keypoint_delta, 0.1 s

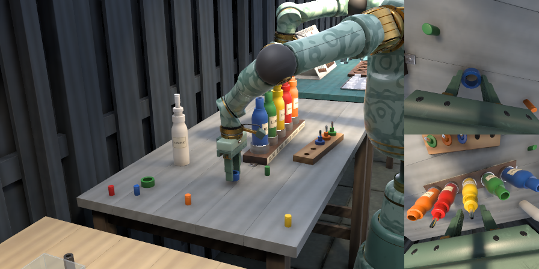R 246 344 1603, -17 98 8, -48 -1 -87, 38. L 65 564 1275, 0 100 1, -49 1 -87, 41. Base. Camera 593, -2 32 95, 100 5 0

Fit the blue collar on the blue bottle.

R504470500500501499500501499 L505467508505499510496499492 B500500500
